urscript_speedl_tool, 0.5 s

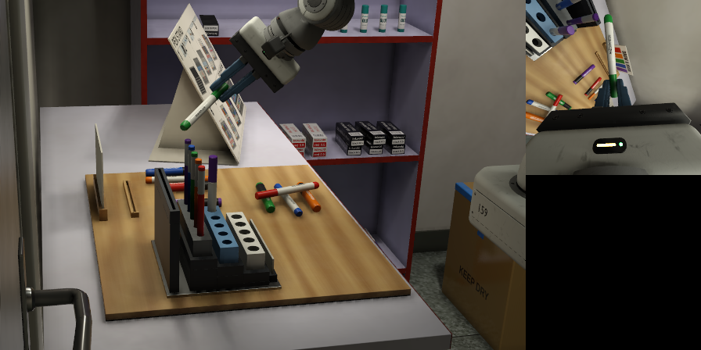R -50 372 1359, -70 68 20, -68 -73 10, 13. Base. Camera 630, 2 36 93, 100 -4 0

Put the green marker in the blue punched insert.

speedl(in_tool([0.048, 0.030, -0.042, -0.26, 0.00, -0.66]), a=5)
rq_move(255)
set_base([0.000, 0.000, 0.000])
